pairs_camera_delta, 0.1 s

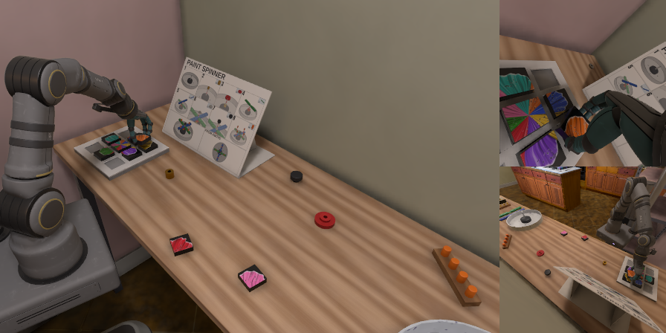R -365 -102 1216, -2 85 52, 41 -47 78, 43, tips 12 11 104, 17 67 105, 3 68 105. Base. Camera 1556, 2 -80 -60

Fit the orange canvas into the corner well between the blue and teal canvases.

position x=-46 y=-33 z=+43 rotation rx=+0.0 ry=+9.7 rz=+5.4 grip=-15 thumb thumb_x=+1 thumb_y=+16 thumb_z=-3 index index_x=+0 index_y=-10 index_z=-1 middle middle_x=+0 middle_y=-6 middle_z=-1
